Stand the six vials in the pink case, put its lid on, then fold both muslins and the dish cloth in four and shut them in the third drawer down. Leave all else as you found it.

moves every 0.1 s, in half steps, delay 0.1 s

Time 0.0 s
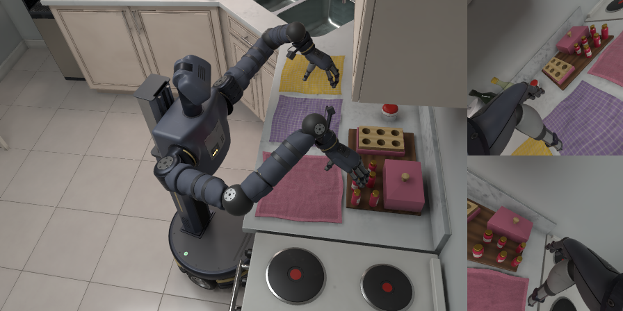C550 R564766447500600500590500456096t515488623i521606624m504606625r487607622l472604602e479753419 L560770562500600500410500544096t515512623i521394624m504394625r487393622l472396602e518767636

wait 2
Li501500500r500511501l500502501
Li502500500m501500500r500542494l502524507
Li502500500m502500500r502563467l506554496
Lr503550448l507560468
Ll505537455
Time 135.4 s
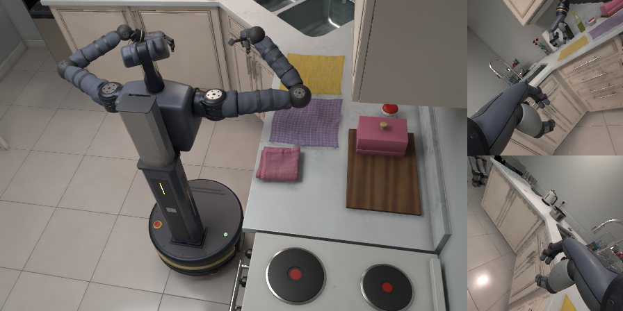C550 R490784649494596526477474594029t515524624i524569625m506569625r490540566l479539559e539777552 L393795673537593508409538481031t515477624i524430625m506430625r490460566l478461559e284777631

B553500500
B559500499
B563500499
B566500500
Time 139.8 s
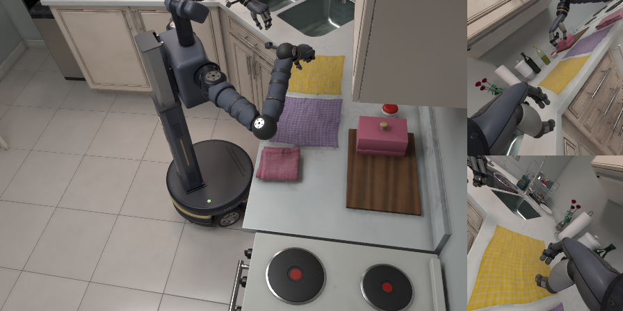C550 R549784606517597520564474573029t515524624i524569625m506569625r490540566l479539559e503777514 L514795700527593474432538563031t515477624i523430625m506430625r490460566l478461559e414777766

B500500420
B500500422
B500500425
B500500429
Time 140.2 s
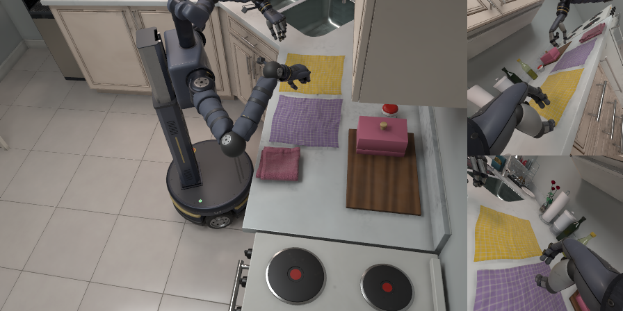C550 R541784575521597515579474555029t515524624i524569625m506569625r490540566l479539559e473777496 L530795674521593469449538577031t515477624i524430625m506430625r490460566l478461559e448777762

B500500433
R500498502 B500500438
B500500442
B500500448
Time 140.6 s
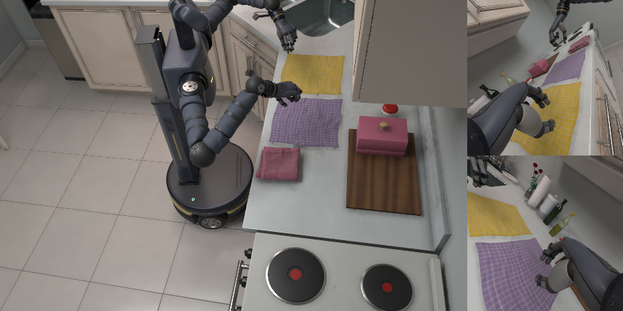C550 R529784551524597511589474539029t515524624i524569625m506569625r490540566l479539559e446777487 L537795651514593465465538586031t515477624i524430625m506430625r490460566l478461559e475777752

L500500502 B500500453
B500500459
R500500502 B500500465
L498500502 B500500472
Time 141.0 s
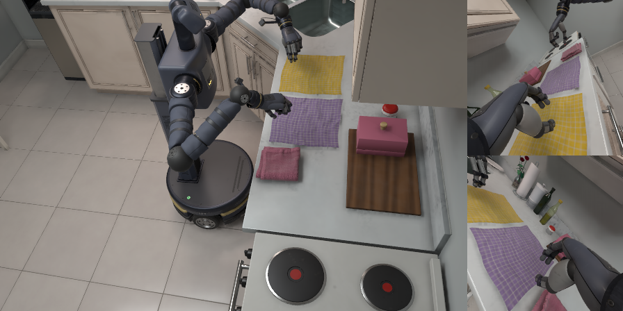C550 R518784536525597507593474526029t515524624i524569625m506569625r490540566l479539559e426777484 L539795634509593464477538590031t515477624i524430625m506430625r490460566l478461559e493777742

B500500479
L500500502 B500500485
R502500502 L500500502 B500500492
hold
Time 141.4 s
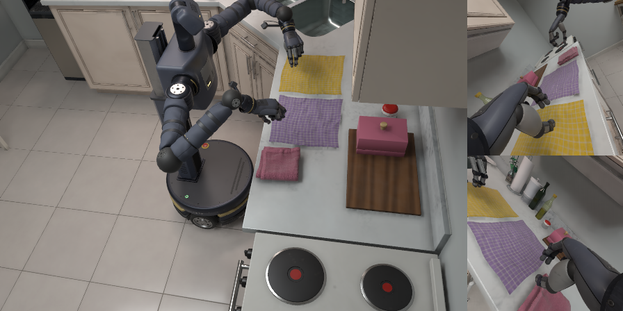C550 R512784530525597506594474521029t515524624i524569625m506569625r490540566l479539559e416777483 L540795627507593463483538591031t515477624i524430625m506430625r490460566l478461559e501777737

hold
hold
hold
L500500500
hold
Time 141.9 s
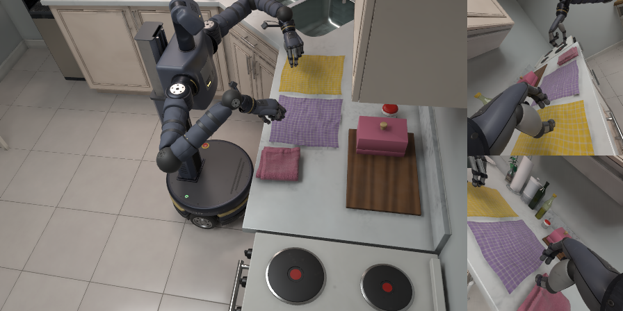C550 R513784531525597506594474520029t515524624i524569625m506569625r490540566l479539559e416777483 L540795627507593463483538591031t515477624i524430625m506430625r490460566l478461559e501777737

hold
R508502499500502502500t500499500i500501500m500501500 L505500493502496502500
R518506497500504502500 L512500484502490502500
R530510498501508504500 L521502475505484503500
R538510496499510506500 L524504470505480505500
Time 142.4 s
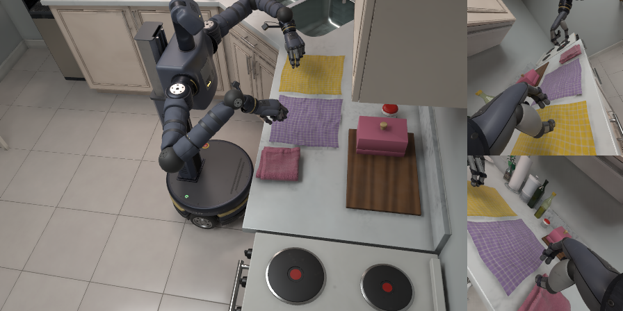C550 R515785530524597505595475518031t515524624i524570625m506569625r490540566l479539559e418778483 L541795625508593465478536591031t515477624i523430625m506430625r490460566l478461559e503777735

R542510496499510506500 L526504468507478505500
R540510496501510506500 L528502468507478505500
R540512496501510506500 L528502468507478505500
R540512496499510504500 L526502468507478505500
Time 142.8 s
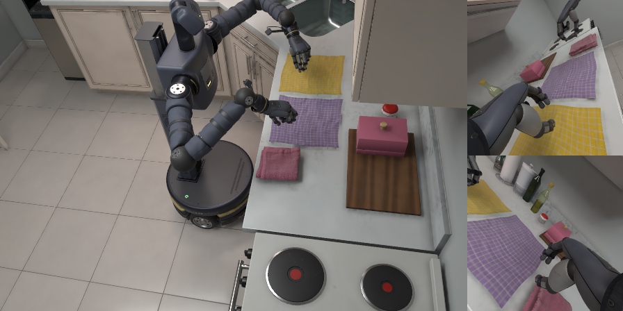C550 R524787529520598504597480511031t515524624i524570625m506570625r490540566l479539559e428778484 L547796618508595471462530587031t515477624i523430625m506430625r490460566l478461559e509774729

R540510496499510504500 L528502468505478505500
R540510496499510504500 L528502468505478503500
R540512496501510506500 L526504468507478503500
R540512496501510506500 L526504468507478505500e524480456
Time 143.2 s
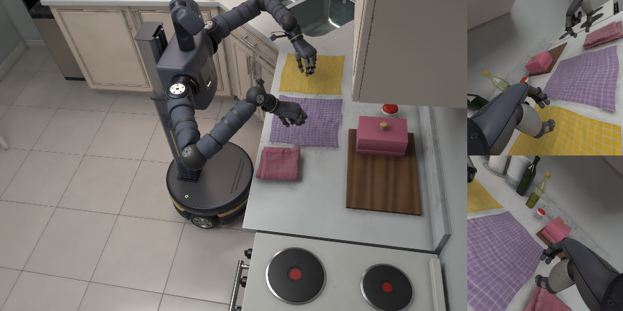C550 R532790528516599502599484504031t515524624i524570625m506570625r490540566l479539559e438779486 L553797611509597476447525581031t515477624i523430625m506430625r490460566l478461559e515771720

R540510494499510506500 L528502468507478505500e522474454
R540510496499510506500 L528502468507478505500e521480452
R540512496499510504500 L526504468507478505500
R540512496501510504500 L526504468507478505500
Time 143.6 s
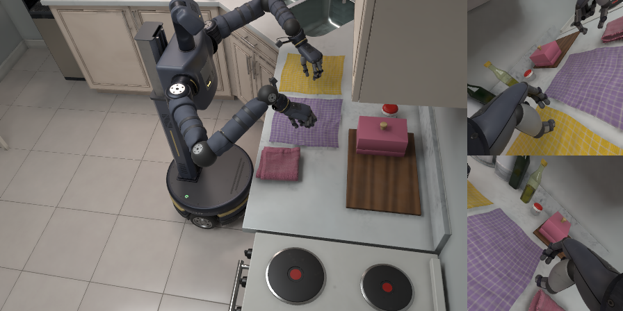C550 R541792527511599501599489496031t515524624i524570625m506570625r490540566l479539559e447779489 L559798604508598483433518572031t515477624i523430625m506430625r490460566l478461559e520766710

R540510496501508504500 L528502468507478505500
R540510496499508506500 L528502468507478505500
R542510496499510506500 L528504468507478503500
R542512496499510506500 L528504468505478503500
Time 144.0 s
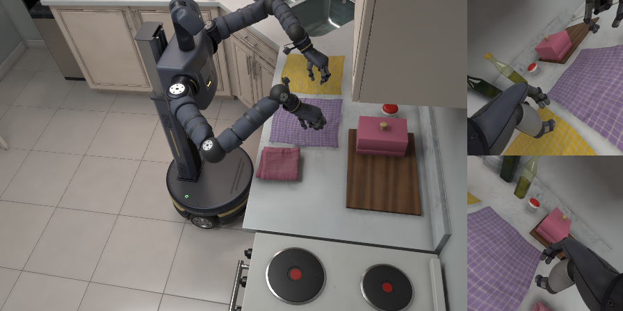C550 R550795526507600500599493490031t515524624i524570625m506570625r490540566l479539559e455779492 L565799598506599489422512561031t515477624i524430625m506430625r490460566l478461559e524763698

R540512496499510504500 L526502468505478505500
R538512494501510504500 L526502468507478505500
R536514495501510506500 L528504468507480505500
R536516495499510506500 L528504468507480505500
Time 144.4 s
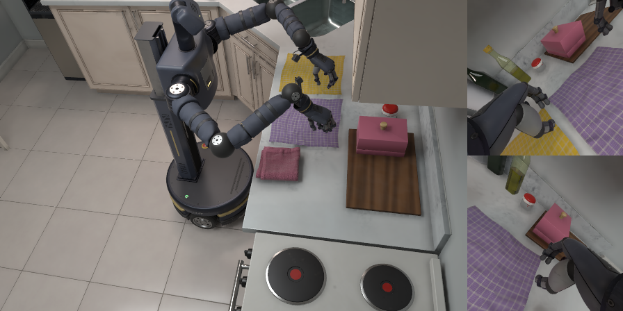C550 R558798525503600500598498482031t515524624i524570625m506570625r490540566l479539559e463778497 L571799591504600494412506548031t515477624i524430625m506430625r490460566l478461559e526761685

R532520497498508502500 L528506470507478505500e499488436
R528524498500504500500 L526510472507478503500e497490438
R521530495500502500500 L523518476504482501500
R518534495 L524526482502486502500
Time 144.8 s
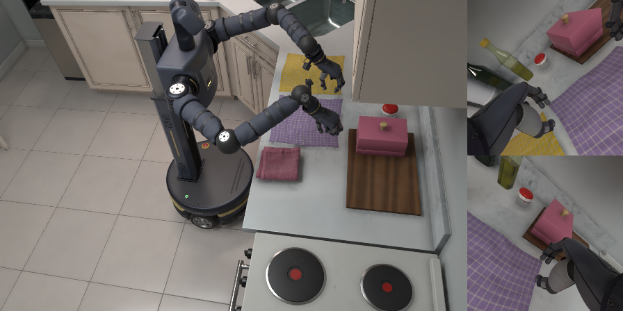C550 R565802525500600500597500478031t515524624i524570625m506570625r490540566l479539559e469779501 L577801585501600499406501534031t515477624i524430625m506430625r490460566l478461559e527759671

R516538498 L525536490500488502500
R516536500 L521544493500490500500
R514534498 L517542493500492498500
R510528499 L514536496500494498500
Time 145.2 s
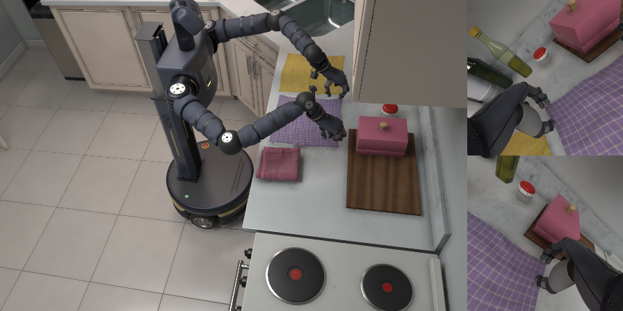C550 R568810524500600500597500477031t515524624i524570625m506570625r490540566l479539559e471782502 L582810582499600500403499525031t515477624i524430625m506430625r490460566l478461559e527763664

R506520499 L510524499500496500500
R504514499 L506516499500498500500
L504508499
hold
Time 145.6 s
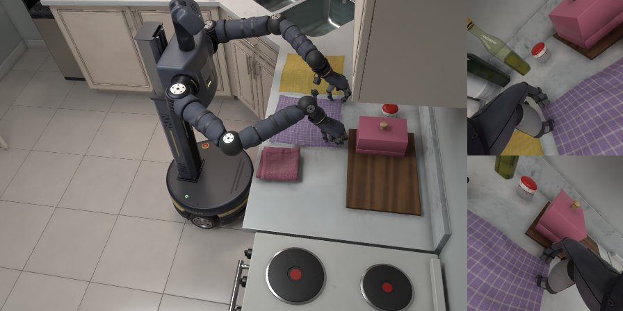C550 R570815524500600500597500477031t515524624i524570625m506570625r490540566l479539559e471784503 L584815582500600500403500523031t515477624i524430625m506430625r490460566l478461559e527767662

R500498500
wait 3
R500500500 L500500500
R500504500 L500502500
R500506500 L500506500
R500506500 L500506500
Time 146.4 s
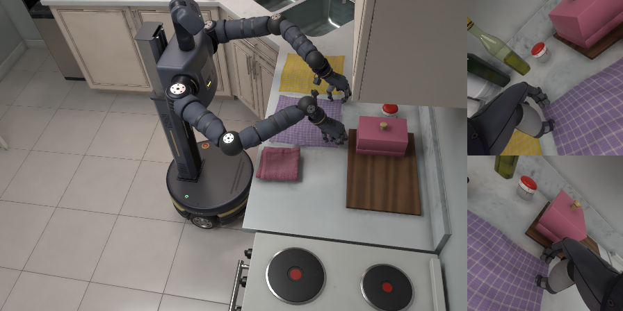C550 R570815523500600500597500477031t515524624i524570625m506570625r490540566l479539559e471784503 L584815582500600500403500523031t515477624i524430625m506430625r490460566l478461559e527767662

R500506500 L498506500
R500506500 L498506500
R498508500 L500508502
L500510500
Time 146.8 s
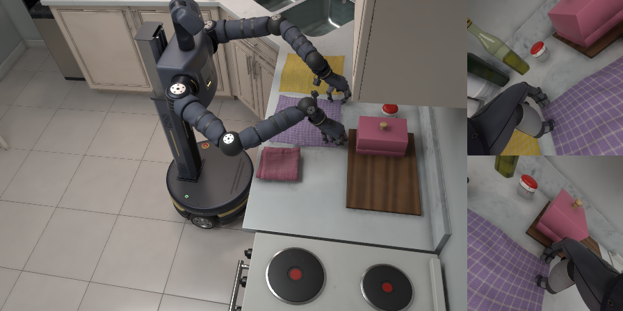C550 R570816523500600500597500477031t515524624i524570625m506570625r490540566l479539559e471784503 L584816582500600500403500523031t515476624i524430625m506430625r490460566l478461559e527768662

Rm500501500 L502510500
R502510498
hold
L502512500
Rt499498501 Lt499501500
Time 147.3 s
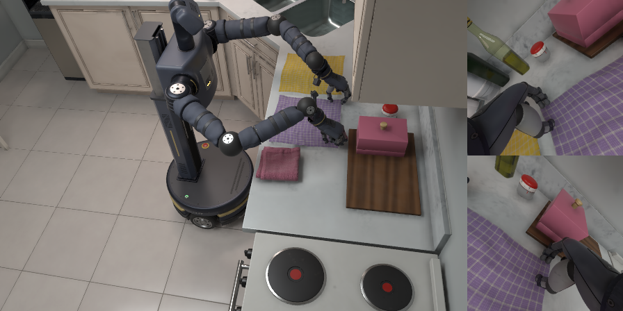C550 R570816523501600500597499477030t515525624i524570625m506570625r490540566l479539559e471785503 L584816582500600500403500523031t515476624i524430625m506430625r490460566l478461559e527768662

Rm500500501
hold
R502510500
Rt499497500 Lt499501501m500499501
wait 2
R500510498t500504500i500496500m500495500 L500512502t500495500i500504500m500505500
R498510500 L498512502
R496510501t500505500i500496500m500495500 L496512503t500494500i500504500m500505500
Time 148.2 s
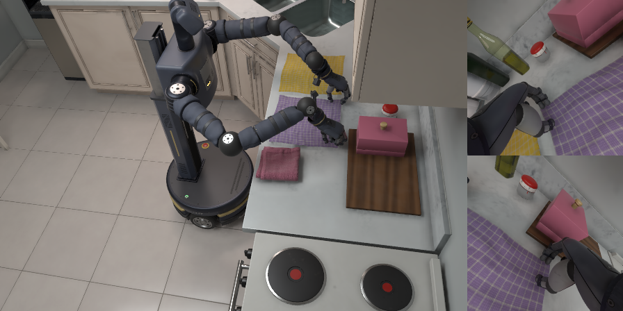C550 R570816524501600500597499477027t515525624i524568625m506567625r490540566l479539559e471785503 L583816582500600500403500523027t515474625i524432625m506433625r490460566l478461559e527768662

R496510499t500505500i500496500m500495500 L498512502t500495500i500504500m500505500
R498510498t500504500i500496500m500495500 L498512502t500495500i500504500m500505500
R498510500t500504500i500496500m500495500 L498512500t500495500i500504500m500505500
R498512500t500504500i500496500m500495500 L498512500t499495500i500504500m500505500
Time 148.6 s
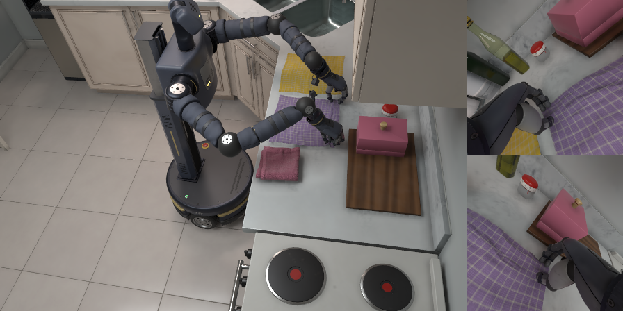C550 R568816524501600500597499477017t515530624i524563625m506560625r490540566l479539559e470785502 L582816582500600500403500523016t516469625i524437625m506439625r490460566l478461559e527768663

R496512501t500504500i500496500m500495500 L498512500t500495500i500504500m500505500
Rt500505500i500495500m500495500 L498512502t500494499i500504500m500506499
R496512499t500504500i500495500m500495500 L498512502t500494499i500505500m500506499
R496512499t500505500i500495500m500495500 L498512502t500495500i500505500m500505500
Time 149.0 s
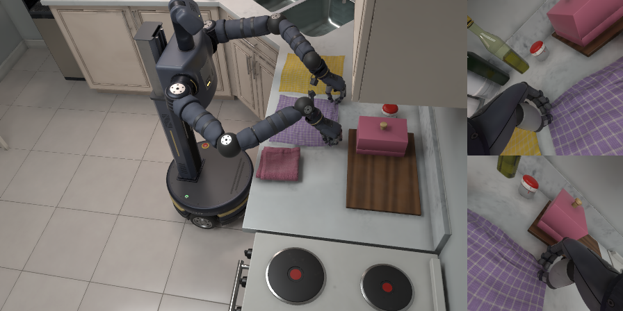C550 R567816524501600500597499477007t515534625i524558625m506555625r490540566l479539559e470785502 L581816582500600500403500523005t515463624i524442625m506445625r490460566l478461559e527768664

R496512499t500505500i500495500m500494500 L496512503i500505500m500505500
Rt500505500i500495500m500494500 Lt500495500m500505500
Rt500506499i500494499m500499499 Lt500493499i499501499m500506499
Rt500505500i499494499 Lt501486495i498508497m499506496
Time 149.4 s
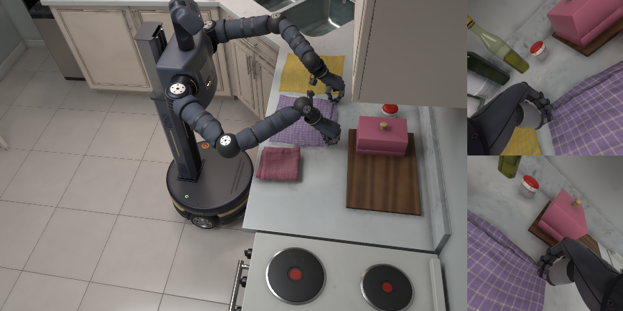C550 R567816524501600500597499478000t515538625i524553626m507550626r490540566l479539559e469785501 L580816582501600499403501523001t515462625i524444626m507449626r490460566l478461559e527767664

Rt501512496i498495498m499493497r500500499 Lt504466483i496519492m498515490r500500498l501499498
Rt503532484i495485493m497482491r500500497l500500498 L502512502t508454468i494526487m497522484r500500497
Rt507547468i492476486m496474483l501500497 Lt508452464i492526486m497523484r500500497l501500497
R500512498t509551462i491475485m495473480r500500497 Lr500500497l500500498
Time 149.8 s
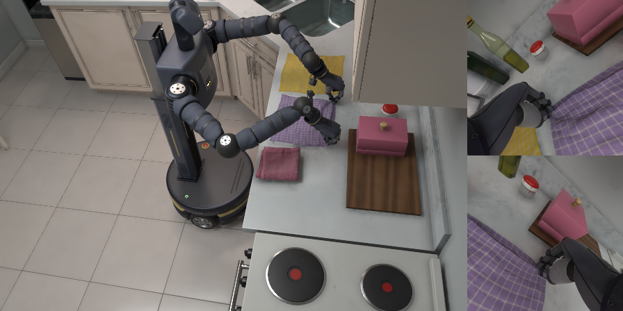C550 R567816524501600500597499478000t516541625i525548625m507549626r490540564l478539558e469785501 L580816582500600500403500523000t516446619i524451624m505460619r490460564l479460558e527768664

Ri491479487r500500497l501501497 Lt507469474m499511492r500500497l500500498
Ri493480488r500500497 Lm499510493r500500497l500500498
Rt508544466m496474481r500500497l500500498 Lr500500497l501499498
Rr500500497l500500498 Lr500499497l500499498
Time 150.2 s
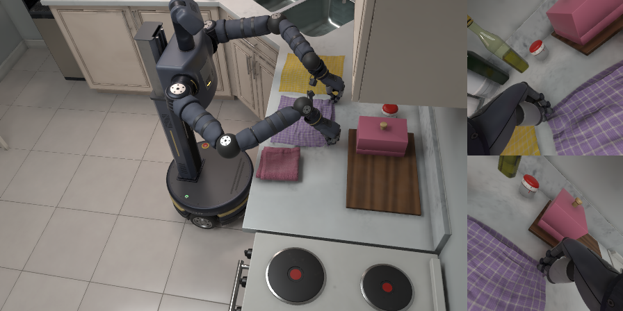C550 R566816524501600500597499478000t515547622i523545624m506548625r490540561l479540555e469785501 L580817582500600500403500523000t515442618i523453623m505462618r490460560l479460555e527768664

Rl500500498 Ll500499498
Rr500501497l500501498 Lr500499498l500500498
Ll500499498
Rl500501499 Lr499499499
Rr499501499l500501499 Lr499499499
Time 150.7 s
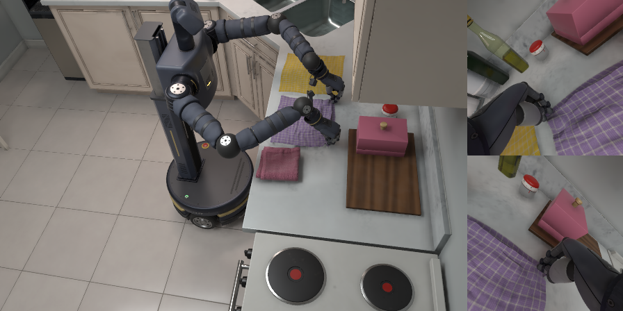C550 R566816524501600500597499478000t515547622i523545624m506548625r490541557l479541552e469785501 L580817582500600500403500523000t515442618i523453623m505462618r490459557l478459551e527768664

Lr499499499
Rr500501499 Lr500499499
Rr500502499
hold
hold
Lr500499500
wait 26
Rt508544467 Lm499511492
R502510498t507538474i494484491m497479485r500499501l500500501 L502508502t506475481i495515492m499506496r500501501l500500501
Rt502513492i499501498m500499495r500500503l500500503 L504508501t502500498i499499499m501488504r500502503l500500503
R504510497t500482502i501522502m500520501r500498508l501498506 L506508501t500530506i502480502m501474506r500501505l501502506
R506510497t499470503i502525502m501524501r500498508l501498507 Lt500538507i501473503m501470507r500502508l501502506
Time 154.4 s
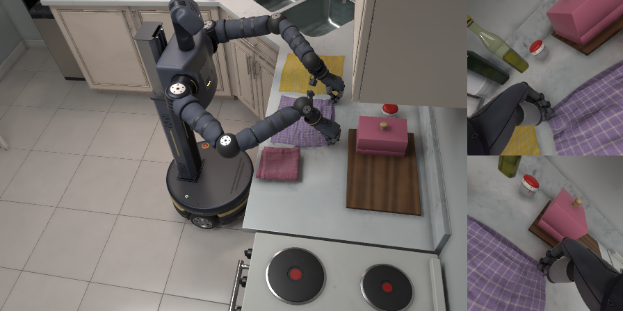C550 R566816524501600500597499478000t515548622i524547624m506549625r490543557l478542552e469785501 L580817582500600500403500523000t515443618i523453623m505460618r490458557l478458552e528768664

R506508497t501466503i501526501m500525501r500498506 L506508499i500473503
R504510497t500482501i499523500m500518500r500499503l500499503 L506506499i500469503m501474510r500501504l500501503
R506510497t500490500i498515499m499511499 L506510501t499520503i499476501m501485503
R506510497i498509499 L506512501t499515501i499483500
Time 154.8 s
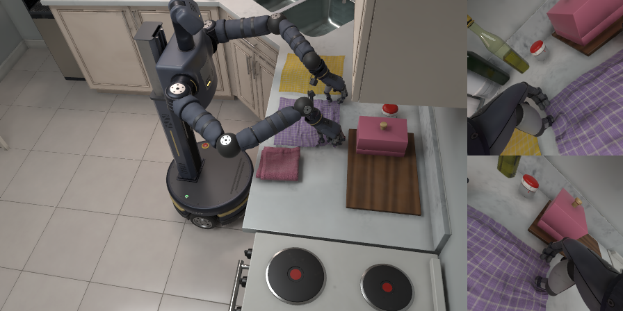C550 R567816524501600500597499477042t515519624i524575625m506576625r490540565l479539559e469785501 L581816582501600500403501523025t516471623i523428624m506432625r490460565l479461558e527768664

R506510497i500497501m500500501 L504512499t499513501i500503501m500495501
R504508497t501513499i500494501m500496500r500500499l501500499 L504510499t499512500i501510500m500496500
R506508497t502533492i500485499m500487497r500500497l501501498 L504510499t499509500i501511500
R506508497t505549481i499478496m500479494l501500497 L506510499t500493499i500499500m500503499
